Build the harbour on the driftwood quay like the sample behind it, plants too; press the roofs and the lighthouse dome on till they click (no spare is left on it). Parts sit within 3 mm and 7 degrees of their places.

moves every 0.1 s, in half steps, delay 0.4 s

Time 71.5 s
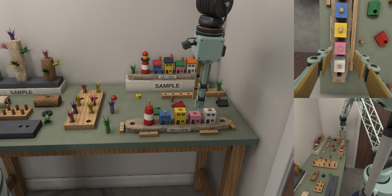C528 R550604452496600501510500600058e488432406

R539562549493548483500
R530566538493536488500
R518560524495522491500
R508542509499510494500
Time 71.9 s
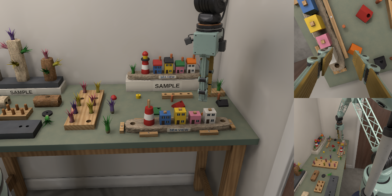C528 R560606463506600495548501588058e488439416

R504526503502502495500
R500510500
R499504498
hold
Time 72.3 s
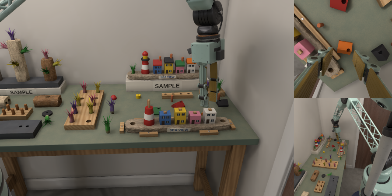C528 R566618472510599487570502571058e493453427

hold
hold
R500500500
hold
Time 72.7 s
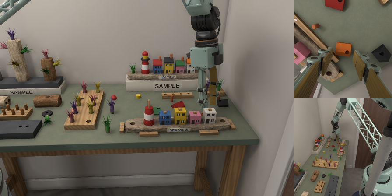C528 R566622472512598488571500570058e493454428

R503504501
R503508501
R500514500
R500516500
R500518500
R500514500
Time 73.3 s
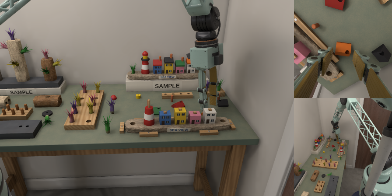C528 R567622472512598488571500571058e493454428

R500508500
R500504500
hold
hold
